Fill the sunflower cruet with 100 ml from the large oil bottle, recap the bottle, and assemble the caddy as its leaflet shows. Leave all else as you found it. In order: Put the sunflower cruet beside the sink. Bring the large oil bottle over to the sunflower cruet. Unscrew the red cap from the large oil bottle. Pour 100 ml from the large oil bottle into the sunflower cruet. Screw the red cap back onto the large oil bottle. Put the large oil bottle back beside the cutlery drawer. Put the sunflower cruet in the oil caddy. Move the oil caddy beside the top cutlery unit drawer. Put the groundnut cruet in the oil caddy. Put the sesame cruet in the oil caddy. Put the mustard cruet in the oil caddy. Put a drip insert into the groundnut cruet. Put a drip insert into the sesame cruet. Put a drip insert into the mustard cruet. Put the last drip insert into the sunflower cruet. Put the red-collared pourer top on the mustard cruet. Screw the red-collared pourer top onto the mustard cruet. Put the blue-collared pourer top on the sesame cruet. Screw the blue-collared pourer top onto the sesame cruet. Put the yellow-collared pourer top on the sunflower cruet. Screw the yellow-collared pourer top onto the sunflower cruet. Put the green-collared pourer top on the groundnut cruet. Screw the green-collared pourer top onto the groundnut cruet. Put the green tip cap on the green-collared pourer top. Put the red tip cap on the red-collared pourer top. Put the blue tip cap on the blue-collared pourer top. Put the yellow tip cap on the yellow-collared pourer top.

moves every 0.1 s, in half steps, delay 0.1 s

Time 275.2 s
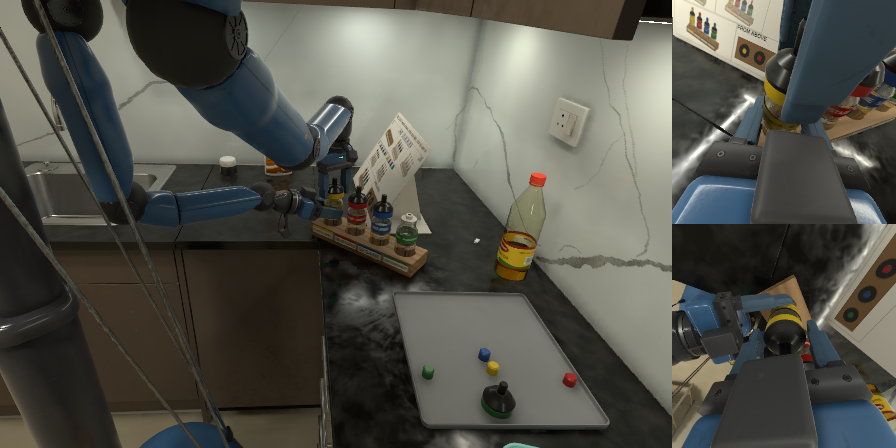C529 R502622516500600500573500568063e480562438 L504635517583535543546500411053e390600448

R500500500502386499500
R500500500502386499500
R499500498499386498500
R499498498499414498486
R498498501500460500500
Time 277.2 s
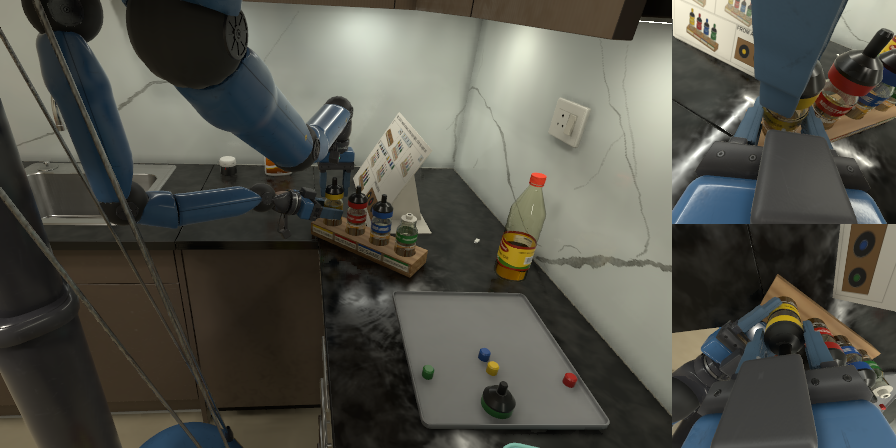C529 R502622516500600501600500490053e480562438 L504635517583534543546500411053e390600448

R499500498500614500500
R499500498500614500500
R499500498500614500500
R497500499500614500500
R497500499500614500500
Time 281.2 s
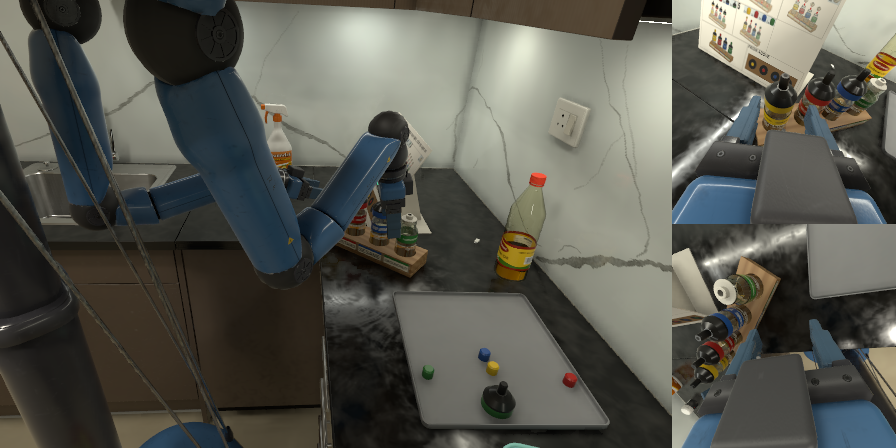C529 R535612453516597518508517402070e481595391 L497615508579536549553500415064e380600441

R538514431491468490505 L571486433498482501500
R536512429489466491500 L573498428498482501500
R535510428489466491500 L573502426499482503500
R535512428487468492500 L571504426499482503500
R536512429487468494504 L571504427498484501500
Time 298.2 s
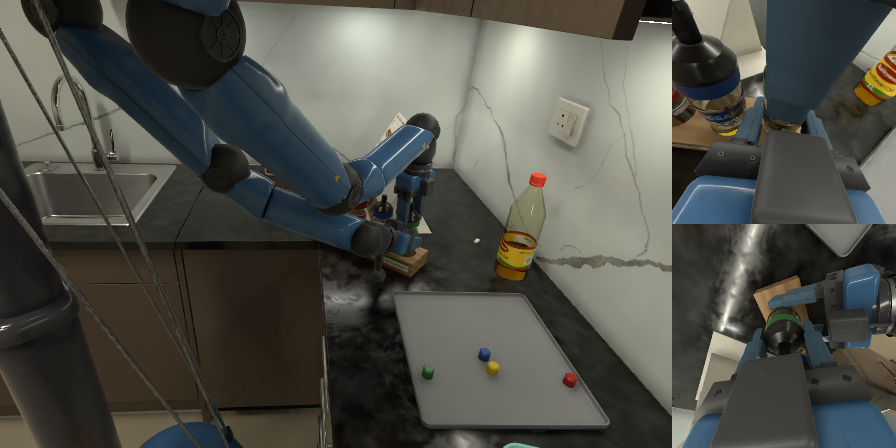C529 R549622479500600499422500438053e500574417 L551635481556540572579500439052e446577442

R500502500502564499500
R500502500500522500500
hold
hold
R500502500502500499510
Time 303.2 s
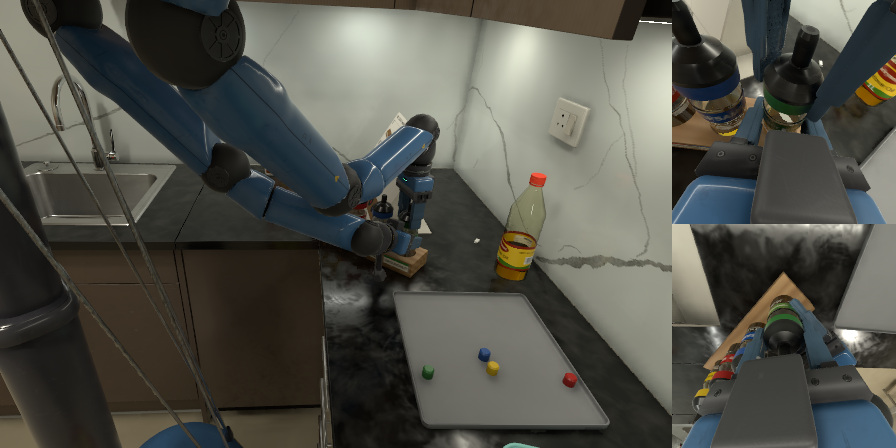C529 R549623479500600499520499402053e500574417 L551635481556541573579500439052e447576442

R501500502501614502500
R501500502501614502500
R500500500502614499500
R500500500502614499500
R500500500502606499500
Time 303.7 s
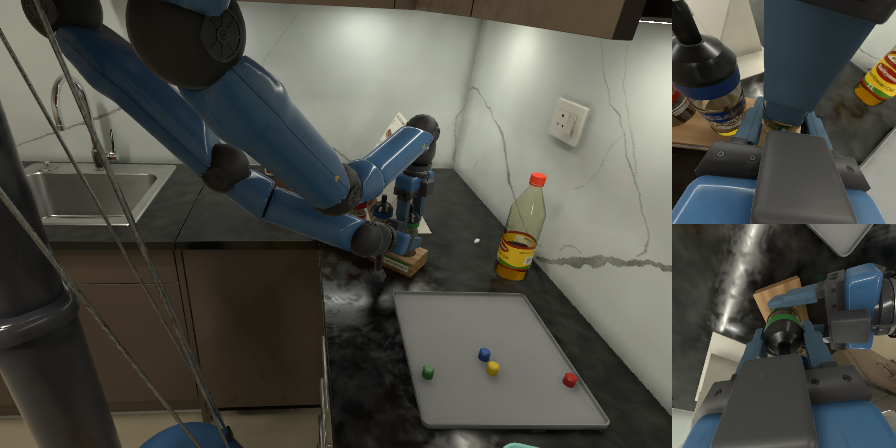C529 R549623479500600499422500437053e500574417 L551635481556540572579500439052e446576442

R500500500502570499500
hold
R499500496498516501504
hold
hold
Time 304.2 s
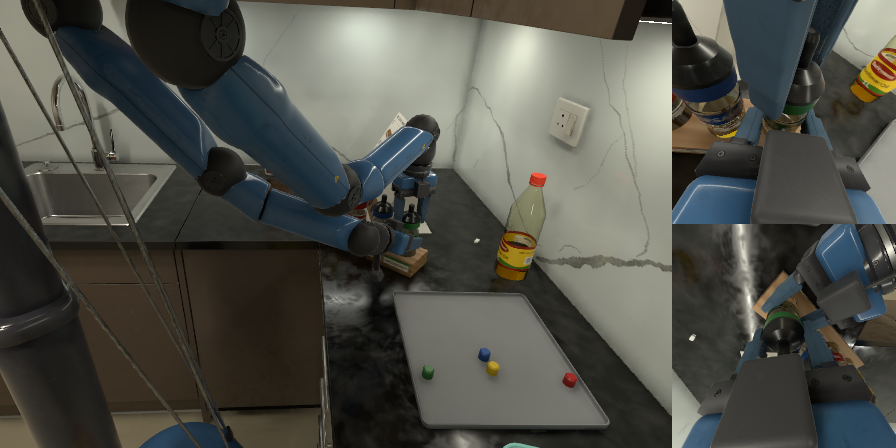C529 R550623479500600501405501469053e500574417 L551635480559540570576500436052e444578442

hold
hold
hold
R499500496498508501510 L496500506498490501512
hold
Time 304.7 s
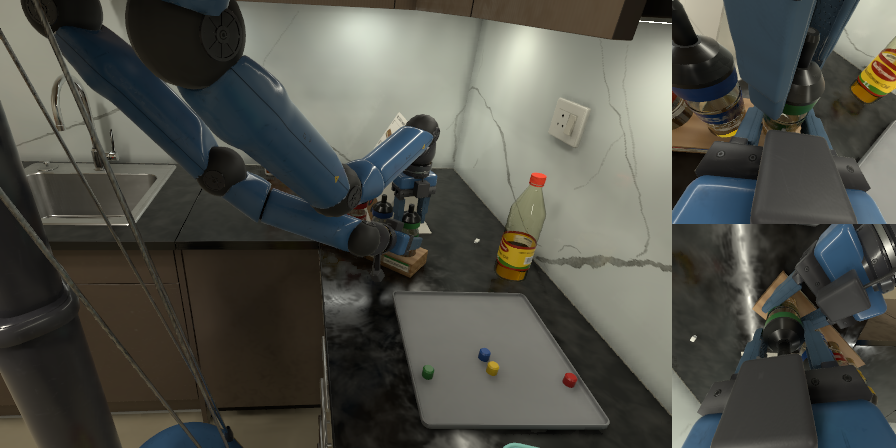C529 R549623479500600500404500471061e500574417 L551635481558540571577500436052e444578442

hold
hold
hold
hold
R500484500 L491492486
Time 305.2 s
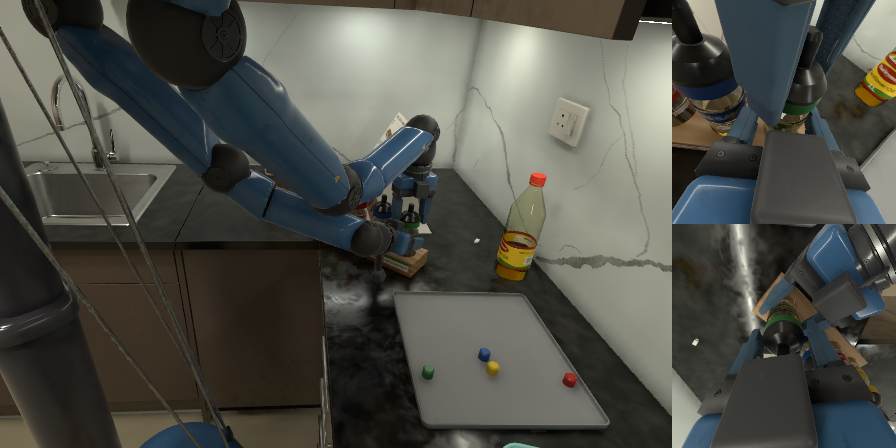C529 R549623479500600500404500473063e500574417 L551635481556540573579500439064e446577442

R500454500 L476480466
R500442487503496497500 L454476462498500501500
R499452465508490491500 L433476475497502503500
R499472444509484489500 L419478491497502503500
R500498429508478485500 L407482505495502504500
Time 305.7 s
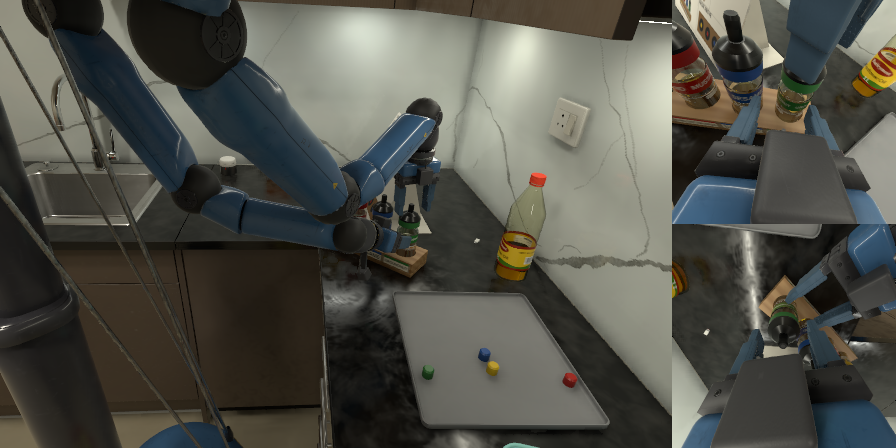C529 R550611472506600505406507467063e498579412 L537630474555543571579500439064e426591440

R501520420506474481500 L401488518494502506500
R501528420506472479500 L400488528492502509500
R502528423504470480497 L402488534492502509500
R501526426500470481500 L404486540492504507500
R501524426496472480500 L406486547490502509500
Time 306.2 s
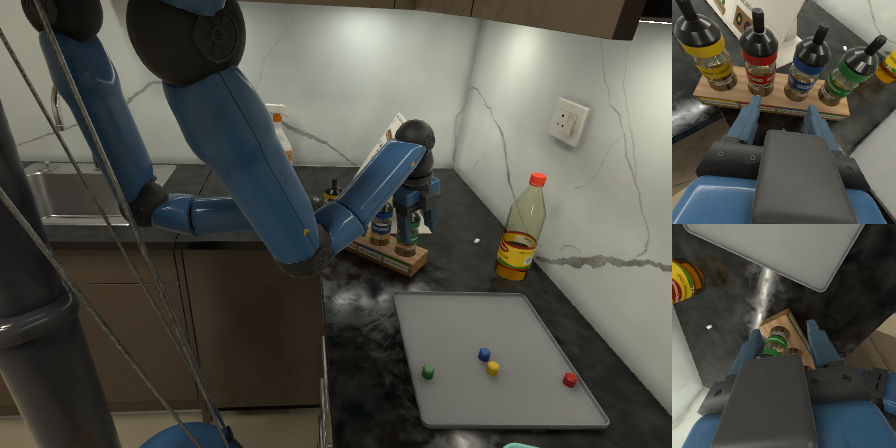C529 R550617453520597513420524446063e488591395 L512627480554552566577501436064e403599444

R501526424494472481495 L412484554490502509500
R501526424492470482500 L416482559490504509500
R501526424488468483500 L419482562490504509500
R501526424485470486495 L419482562490502509500
R501526424484470489500 L419482562490502509500
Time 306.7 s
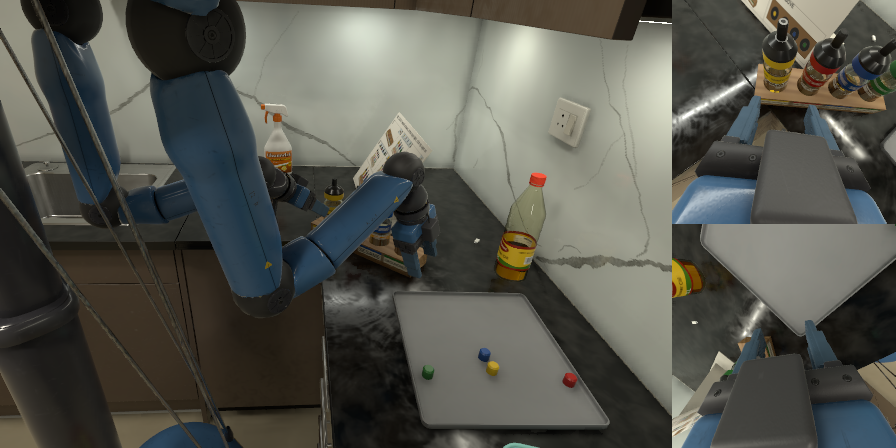C529 R550624431533594514444531423053e474599379 L488622496552563558574501433064e383600444

R498526423482470491500 L419480562490504509500
R496526423480472496500 L422480563490504509500
R498526423479472499497 L419482562490502509500
R498526423481472500500 L419482562492502509500
R497528421482474502500 L421482561492502509500
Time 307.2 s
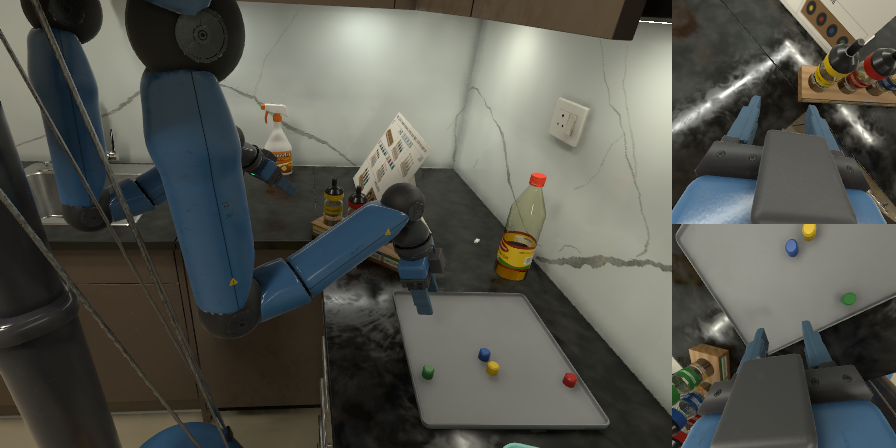C529 R550631410535594507470518406050e463600369 L465616514548573549572500430064e377600439

R495528420480474504500 L425482560492502507500
R494530422482476508500 L430482556494502506500
R497528432486480509500 L441486546496500506500
R497526446492486507500 L455490538497500505500
R498522467495492504500 L469492527
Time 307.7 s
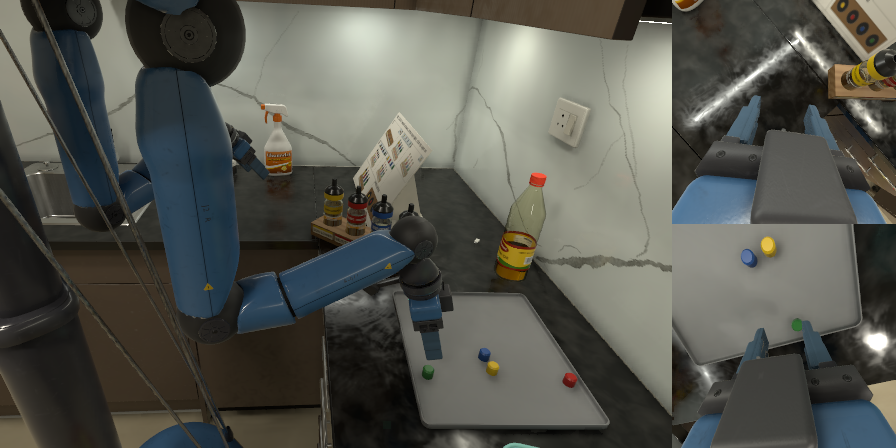C529 R548639389528596500492503400050e457600366 L447612528545578544570499428064e382600440

R497520484497496503500 L478496518
R498514494 L487496511
R501508497498500501500 L494498506
R501504497 L497498503
L498500501
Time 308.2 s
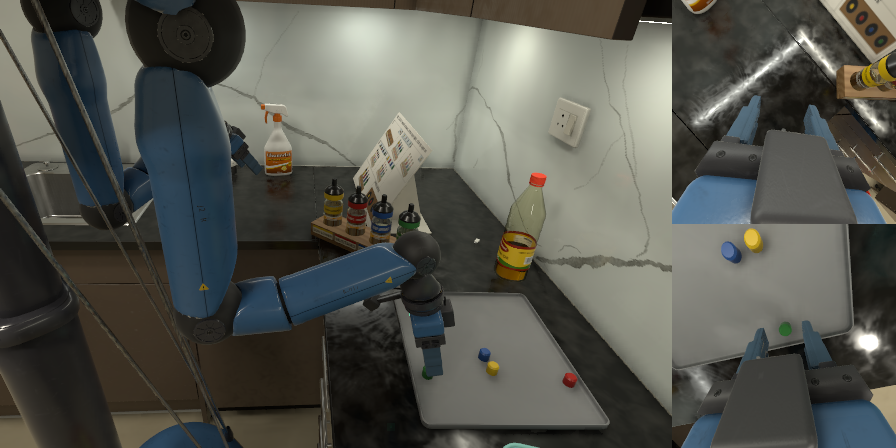C529 R548644386526597499495500400050e456600366 L442611532545578543570500428064e384600442

hold
hold
R497512499
R497526499
R498528501
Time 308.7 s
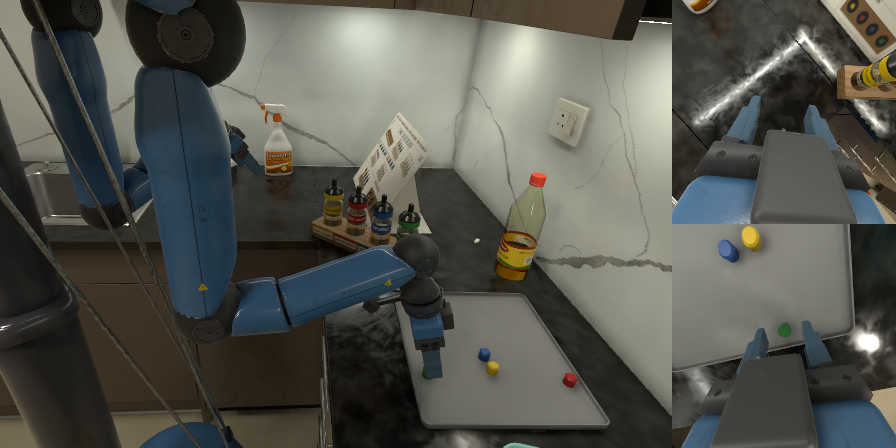C529 R548646385526597499495500400050e456600366 L442611532545578543570500428064e384600442

R498524501
R500518500
R500514500501498502500
R500508500
R500502500500500500500
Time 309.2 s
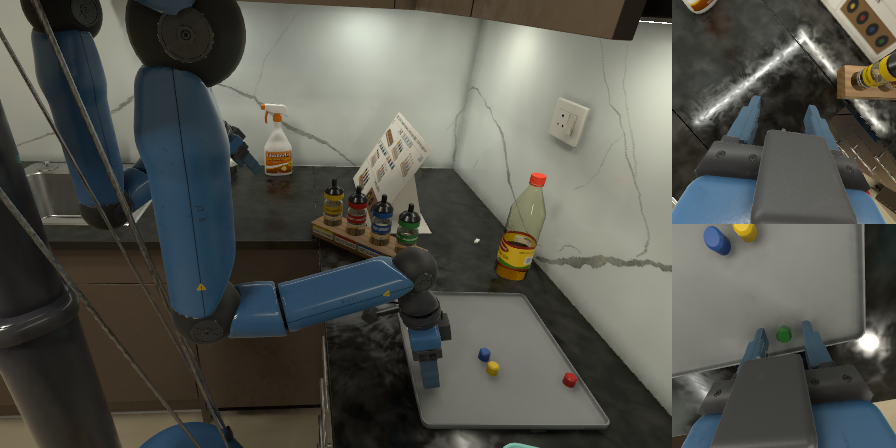C529 R548652385525597499495500400050e456600366 L442611532545578543570500428064e384600442

hold
R500500500500500500465
hold
hold
hold
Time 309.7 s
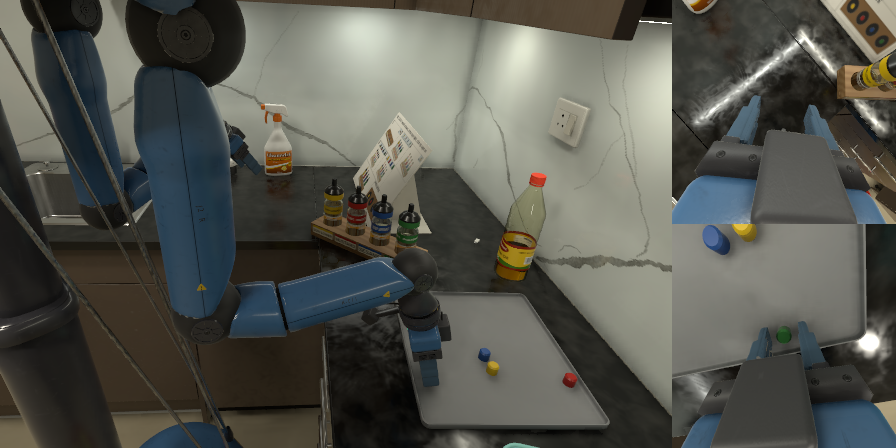C529 R548652385525597499495500400033e456600366 L442611532545578543570500428064e384600442

hold
hold
hold
R498498501500500500494
hold
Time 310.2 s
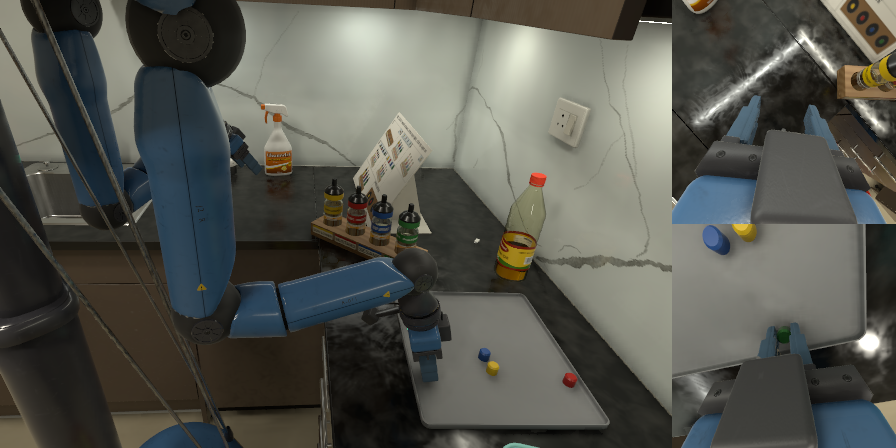C529 R548652386525597499495500400020e456600366 L442611532545578543570500428064e384600442

R500500500
hold
hold
hold
R501474508
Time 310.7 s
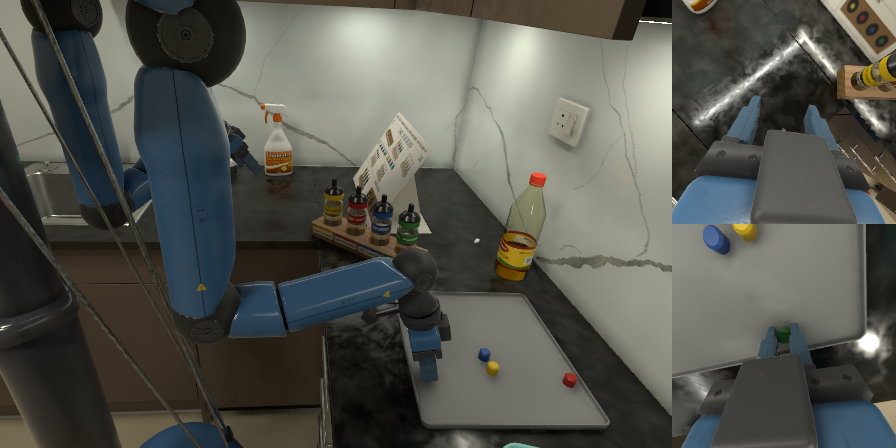C529 R548652386525597499495500400020e456600366 L442611532545578543570500428064e384600442

R501448523
R500442551
R501446575500498500500
R502452590
R503456594500498500500
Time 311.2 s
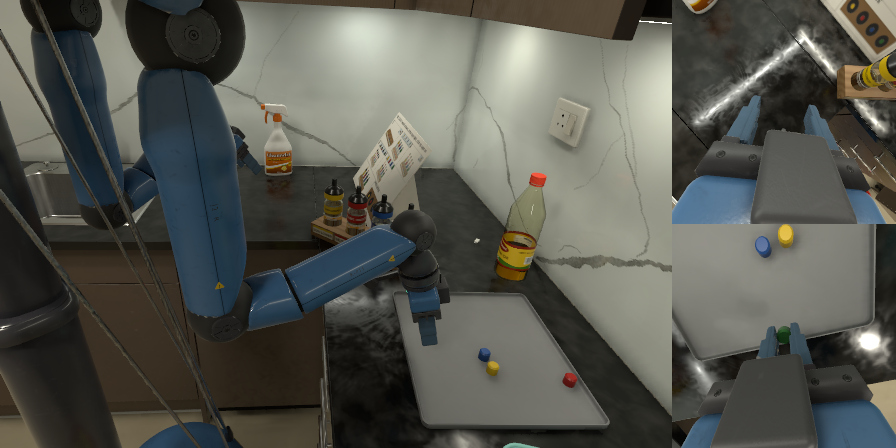C529 R548638399526597499496500400020e460600367 L442611532545578543570500428064e384600442

R502458596
R501456594501498502500
R501456594501496502500
R501456594
R503456594502498499500
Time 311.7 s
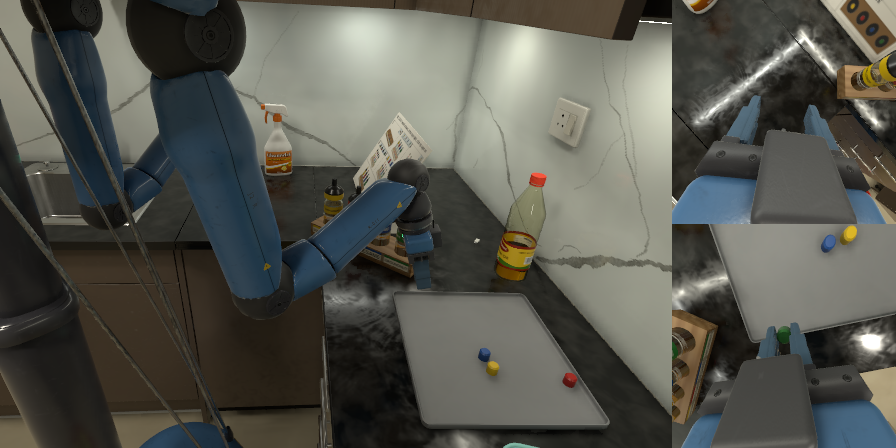C529 R548626425526597499498499400020e474599378 L442611532544578543570500428064e384600442

R504456596502496499500
R501456594
R501456594
R501456594500498500500
R501456594500496500500
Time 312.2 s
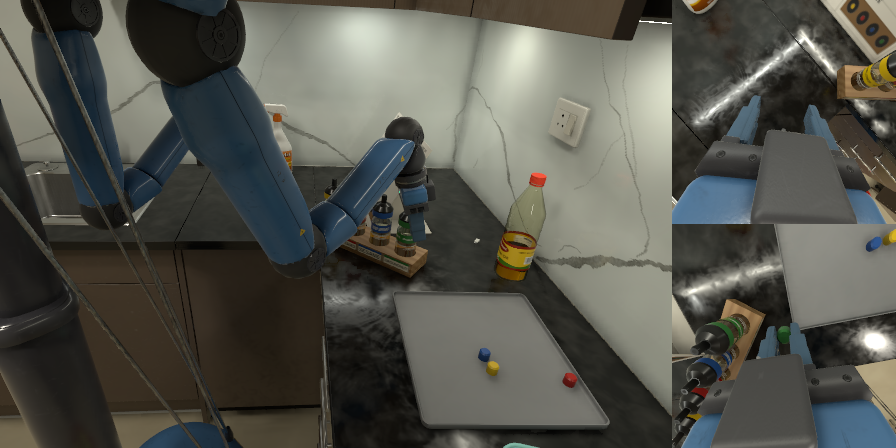C529 R549614452526597500500500400020e485592395 L442611532544578543570500428064e384600442

R502458590
R502460583
R502468571503498501500
R502476556
R501490535
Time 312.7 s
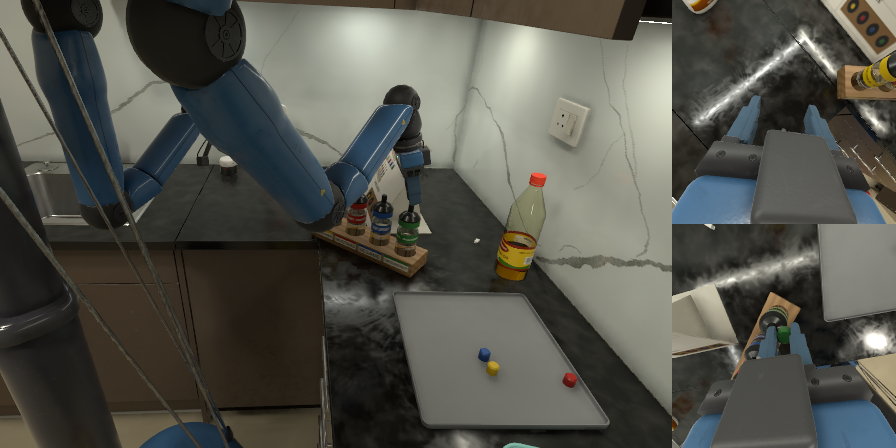C529 R550604475525597500502500400020e493581413 L442611532545578543570500428064e384600442

R499502517
R500506506
R499504504
hold
R501502502
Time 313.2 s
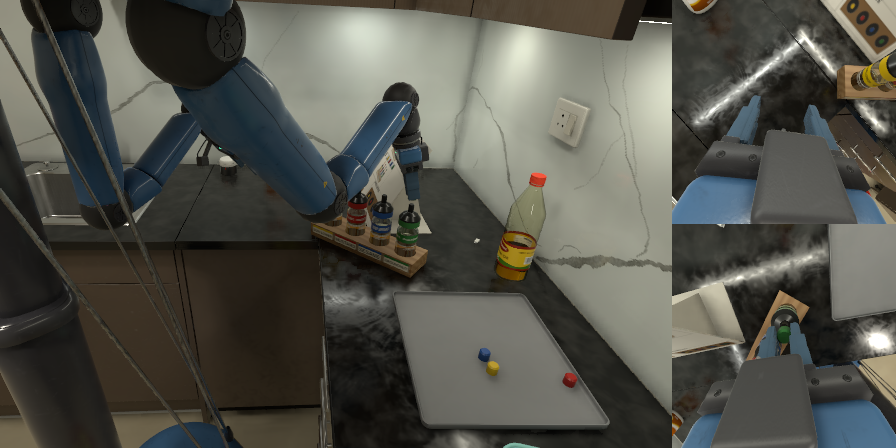C529 R550604479525597501502500400020e494578417 L442611532545578543570500428064e384600442

hold
hold
hold
R499508498
R500516500
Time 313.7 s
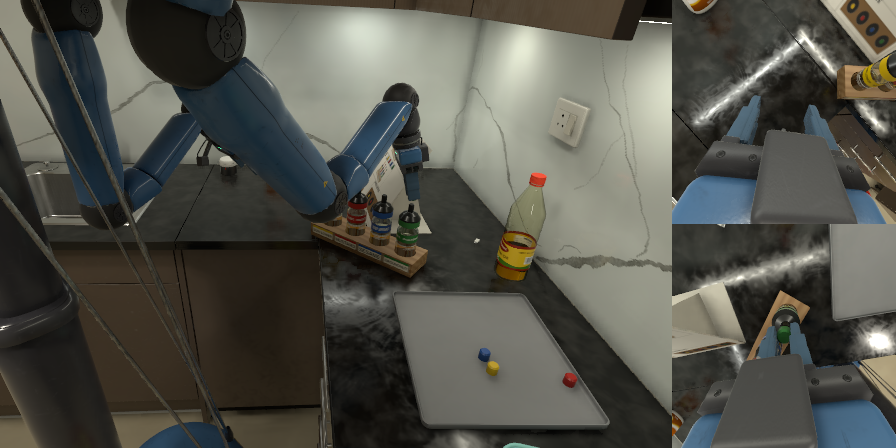C529 R550605479525597501502500400020e493578417 L442611532545578543570500428064e384600442

R500520500
R500518500
R500516500
R500516500
R500516500500498500500
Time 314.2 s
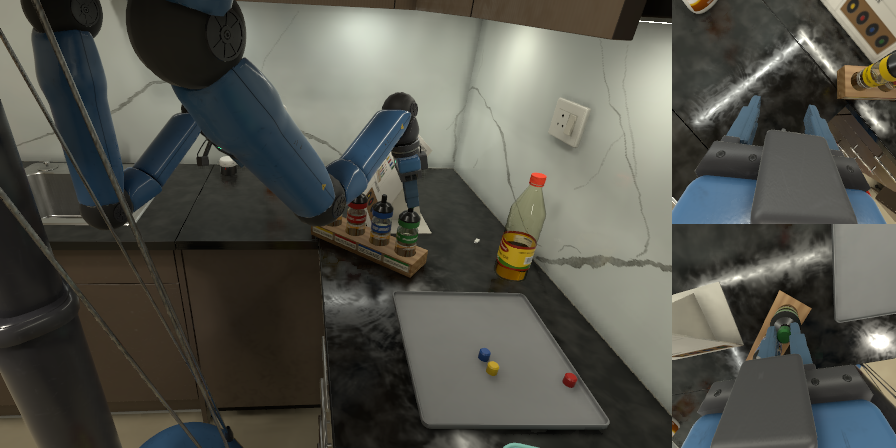C529 R550610479525597501502500400020e493579416 L442611532545578543570500428064e384600442

R499514498
R499520498
R500524500
hold
hold
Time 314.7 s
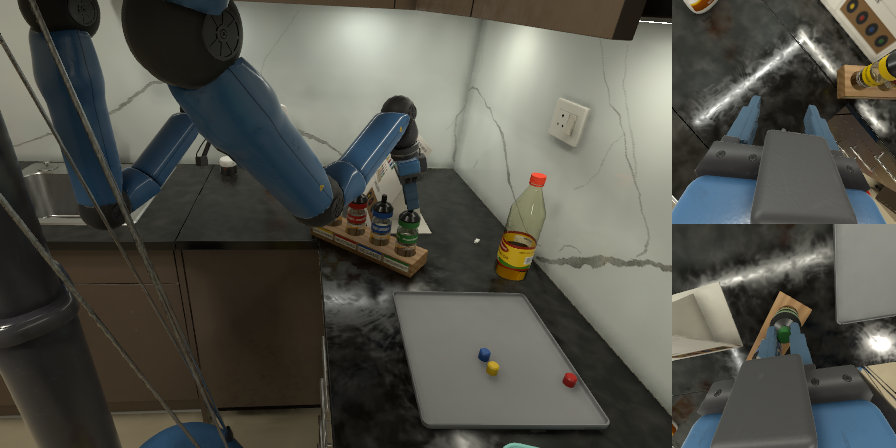C529 R550611479526596501503501400020e493579416 L442611531545578544570500428064e384600442

R500524500499500503500
hold
R497522499
R499510498
R500500500
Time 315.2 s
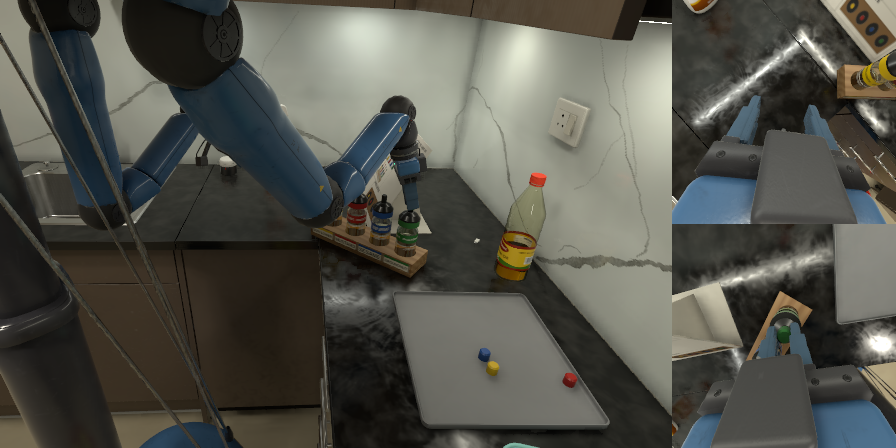C529 R550611479527596501503501400020e492579415 L442611531545578543570500428064e384600442

R500494500
R498488501
L497498499
R497492499
hold
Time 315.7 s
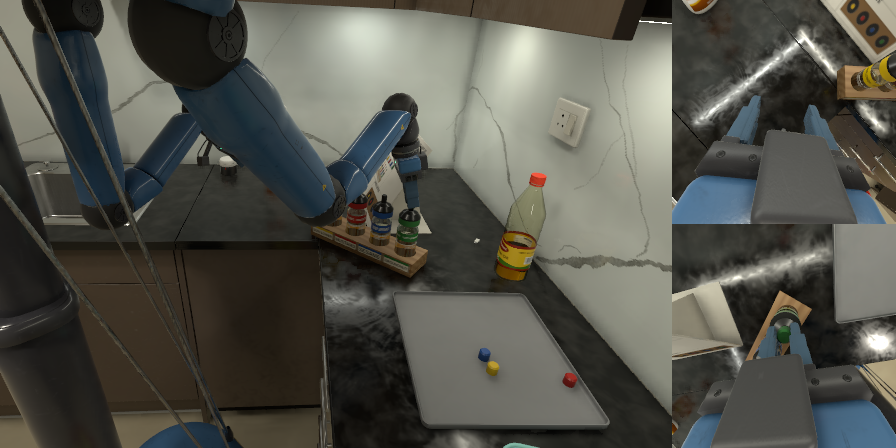C529 R550610479526597501503500400020e493579416 L442611532544578543570500428064e384600442

hold
hold
R500502500
R500506500500500500516
hold
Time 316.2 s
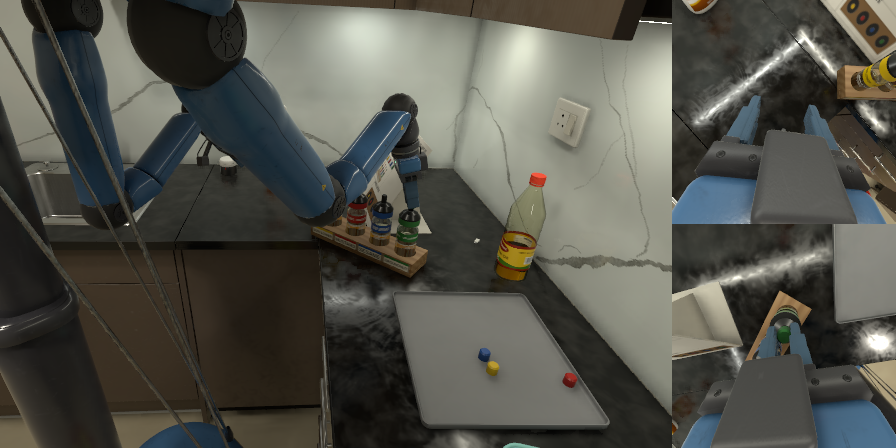C529 R550610479526597501503500400020e493579416 L442611532544578543570500428064e384600442

R497500499
hold
R499496498
R501472497
R506450492
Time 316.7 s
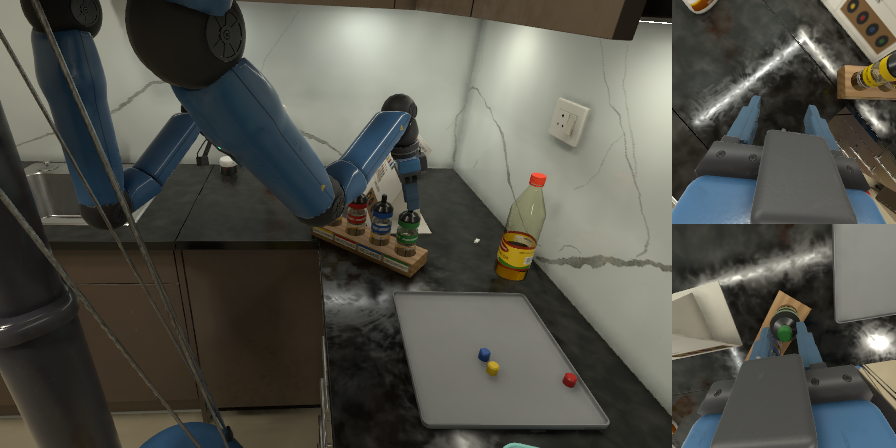C529 R550608479526597501503500400036e493579416 L442611532545578543570500428064e384600442

R522456465499500498500
R543476438
R552504422501498497500
R555526417501498496500
R555536417501498496500
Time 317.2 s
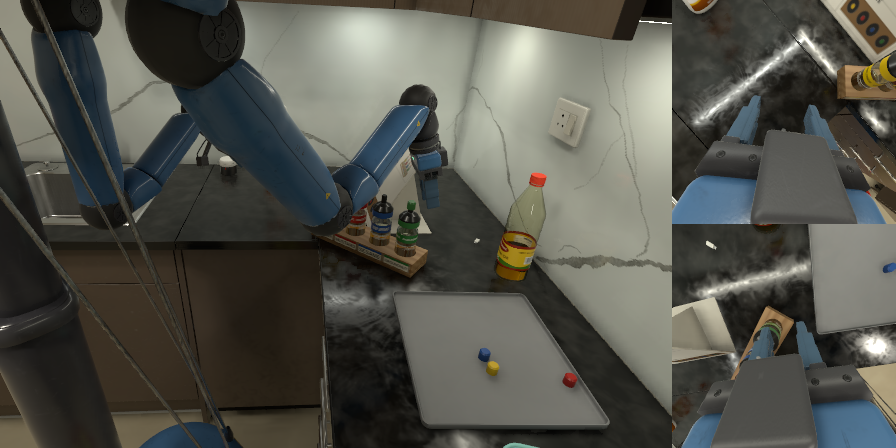C529 R560604465527596502504501400036e496581411 L442611532545578543570500428064e384600442

R556536419501498496503
R554534419498498494500
R554534419498498494506
R554534419500498494500
R554534419500498494503
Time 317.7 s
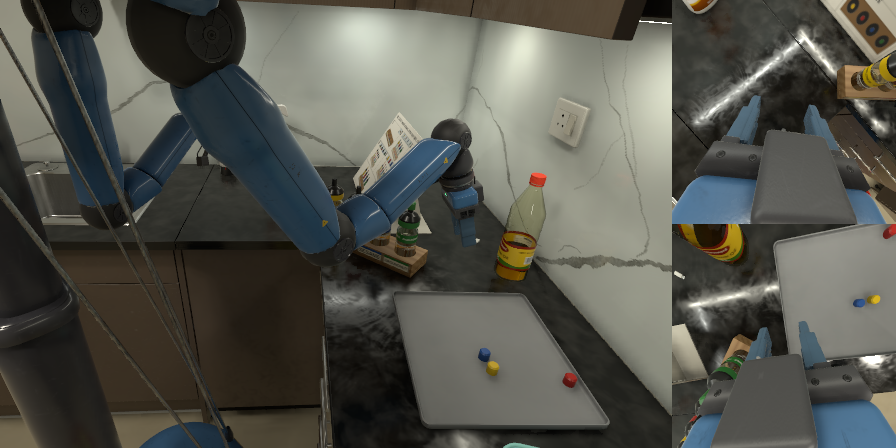C529 R575614442532595502506500400042e497587397 L442611532545578543570500428064e384600442

R554536419500498494500
R554534419501498496503
R554534419501498496500
R556534419500498494500
R554534419500498494500
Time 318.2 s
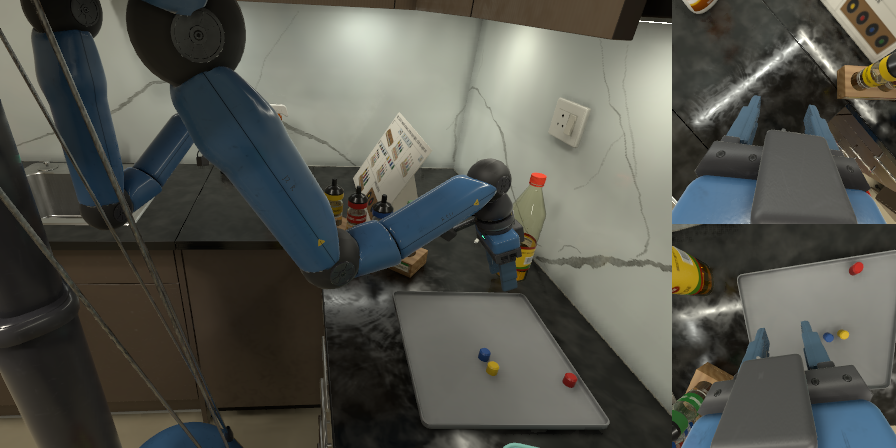C529 R590624419536593503508501400048e499590386 L442611532545578543570500428064e384600442

R554534419500498494500
R554534419
R554532419499498496503
R551532424498498494500
R547532430
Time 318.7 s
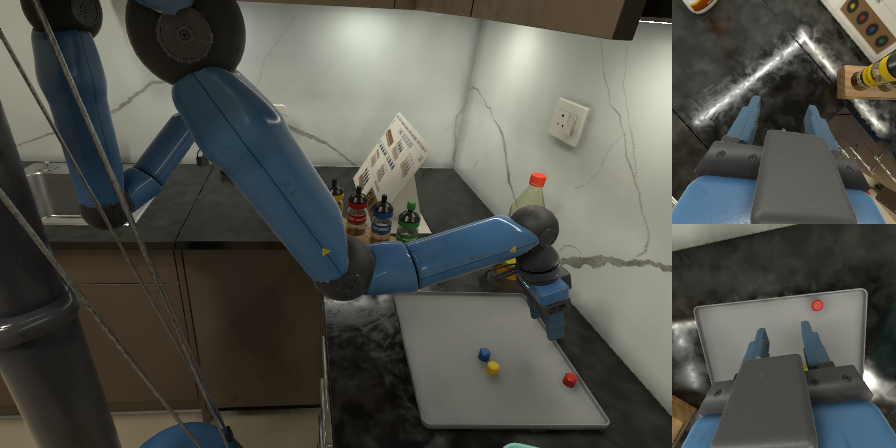C529 R606634396540592504510500401049e504588378 L442611532545578543570500428064e384600442

R540526441501500496500
R529524455
R518522471
R508518487
R503512497
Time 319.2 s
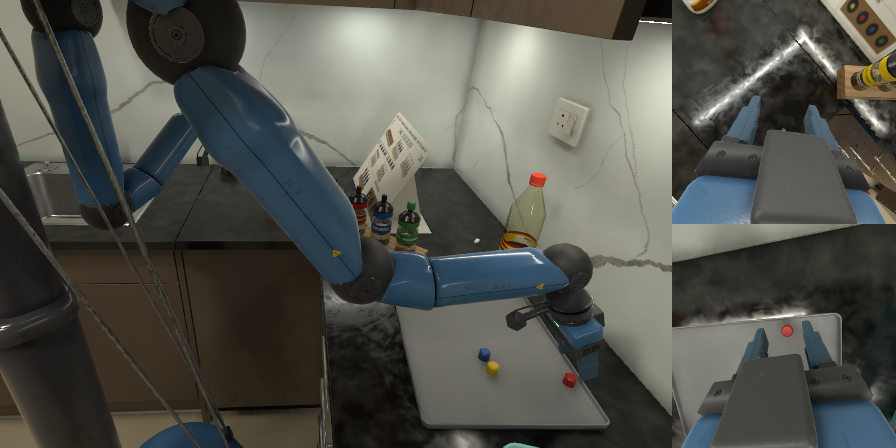C529 R614641384542591504510500401051e510585373 L442611532545578543570500428064e384600442

R502508499
hold
R499502498
hold
hold
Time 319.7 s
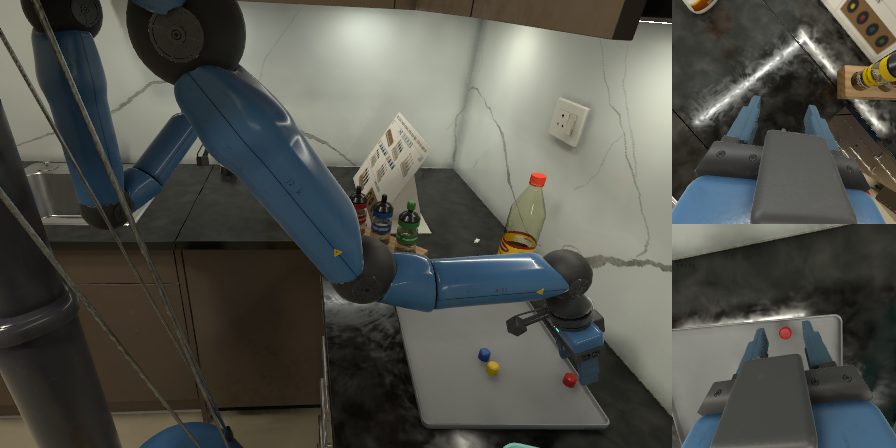C529 R614643383542591504510500401051e510585372 L442611532545578543570500428064e384600442

hold
R498512501500500487500
R498524501503498476500
R496528501503498478500
R500524500503500482500
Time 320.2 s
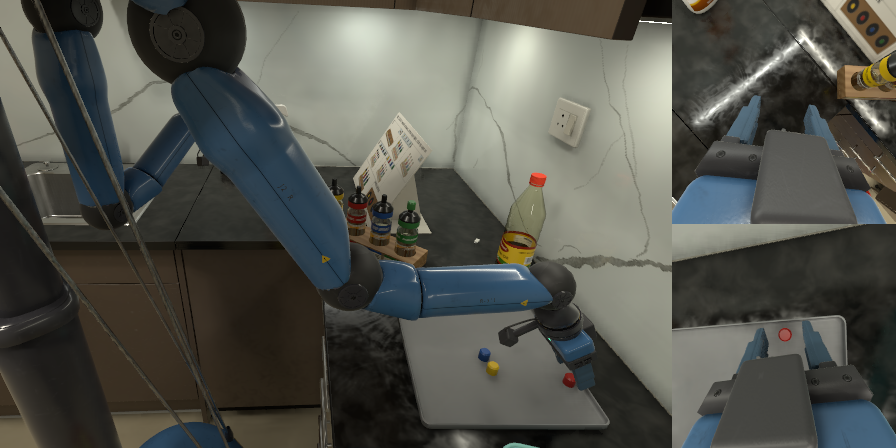C529 R614647383553584506511500401051e504589372 L442611532545578543570500428064e384600442

R500524500501500489500
R500518500
R500510500
hold
hold
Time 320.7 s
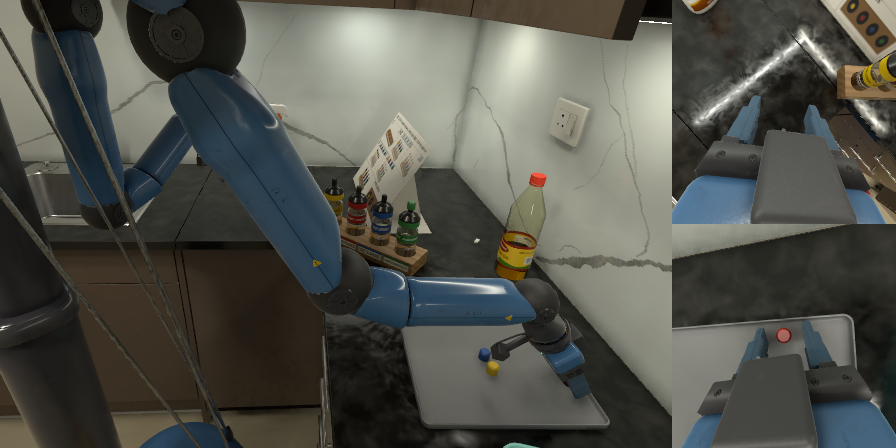C529 R614651383557582506511500401051e502590371 L442611532545578543570500428064e384600442

R500500500500500500465
hold
hold
hold
hold
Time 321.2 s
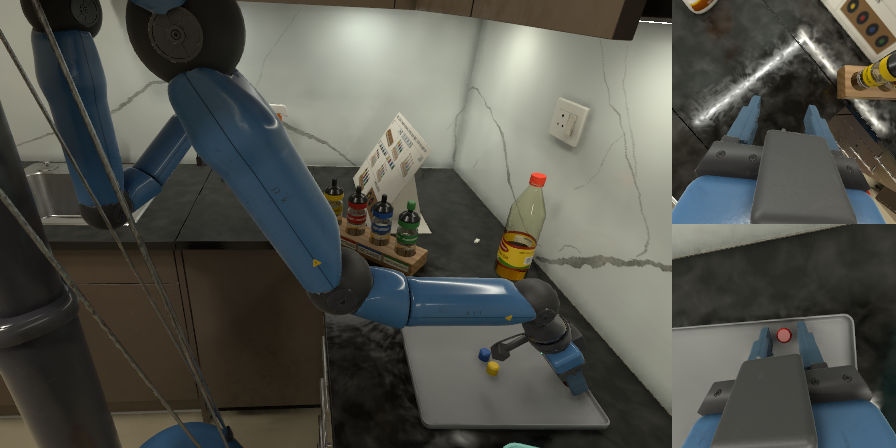C529 R614651383557582506511500401023e502590372 L442611532545578543570500428064e384600442

hold
hold
hold
R496470501500500500494
R492440509
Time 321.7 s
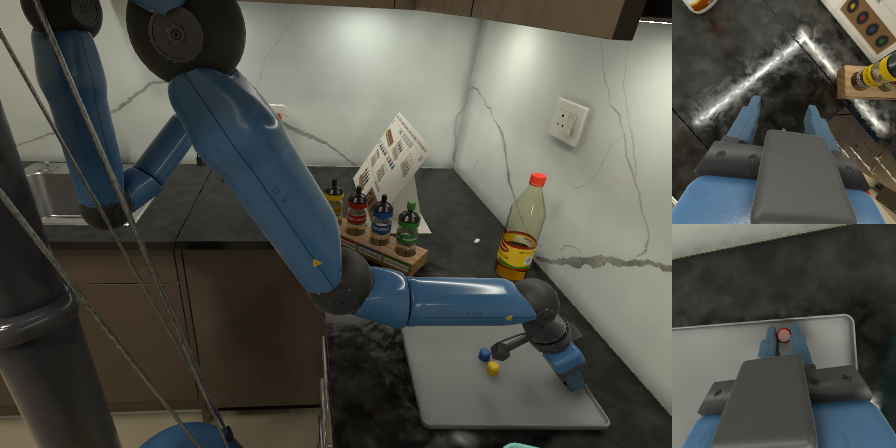C529 R614651383557582506511500401020e502590372 L442611532545578543570500428064e384600442

R476430529
R460434551500498500500
R448446567500496500500
R441460576
R436470580500498500500
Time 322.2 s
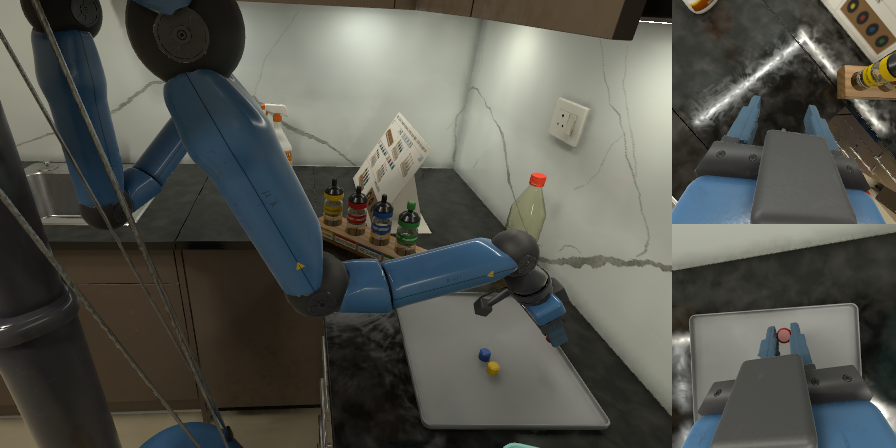C529 R604633396557582507513500401020e494593374 L442611532544578543570500428064e384600442

R436472582500496500500
R436472582501496502500
R436470582501496502500
R436472582500496500500
R437472584500496500500
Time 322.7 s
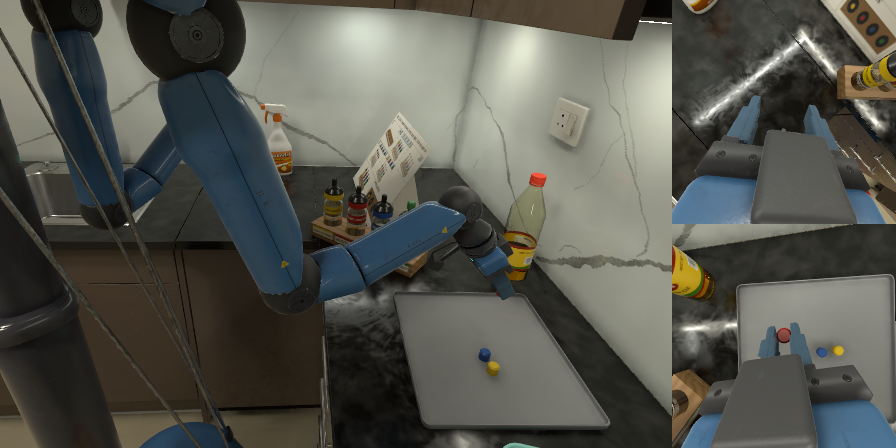C529 R586625418557582509516500401020e484596378 L442611532544578543570500428064e384600442

R436472582500496500500
R436470582500496500500
R437470579501494502500
R438470581
R436472582500496500500
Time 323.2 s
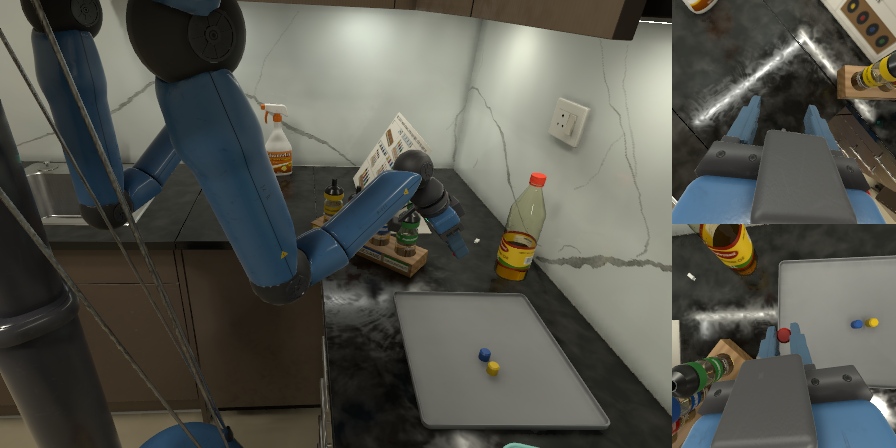C529 R569617441556582511520500402020e480597384 L442611532544578543570500428064e384600442

R436472582500496500500
R436470582502496499500
R437470579500494500500
R437470579
R436472580501496502500
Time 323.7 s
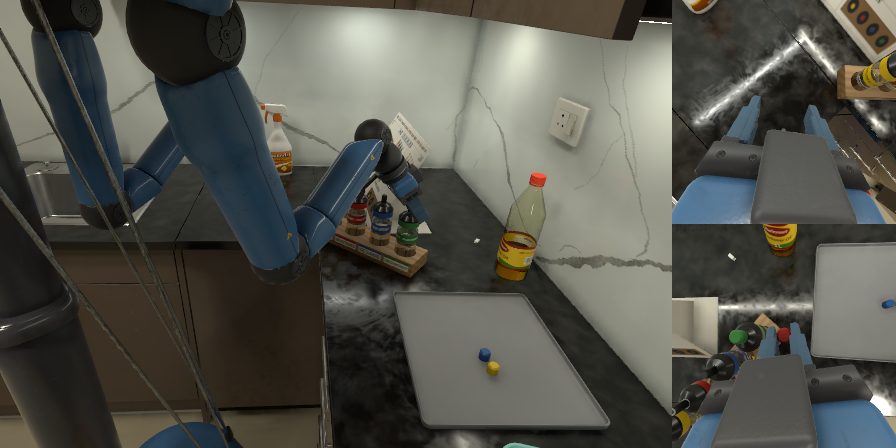C529 R549608466556582513524499403020e478594397 L442611532544578543570500428064e384600442

R436472580
R436470582500496500500
R436470582500496500500
R437472579500496500500
R439474577502496499500
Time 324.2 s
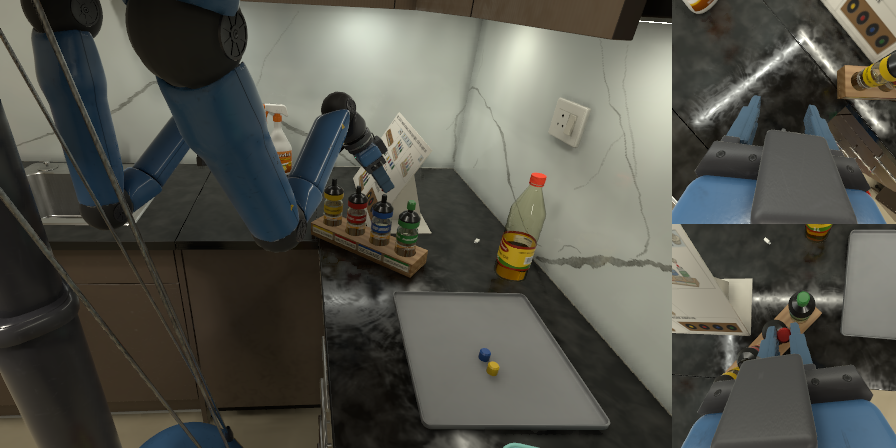C529 R533601487556582515526499404020e476589409 L442611532544578543570500428064e384600442

R441480572
R452498560501498502500
R464514543
R480522523
R494524508
